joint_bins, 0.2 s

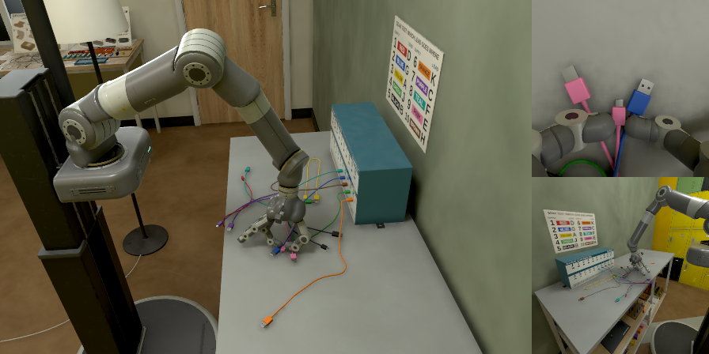R joints 21 57 23 103 139 -49 76, 550 -79 8, -12 -23 -97, -92 38 3, 8, tips 0 -17 158, 30 125 157, 0 14 160, -30 124 157. Torso joints 890. Base. Camera 509 -1015 893, 0 83 -55, 100 -4 -5

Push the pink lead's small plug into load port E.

128 128 128 128 128 128 128 9 128 128 128 128 128 128 128 127 128 128 128 128 128 128 128 128
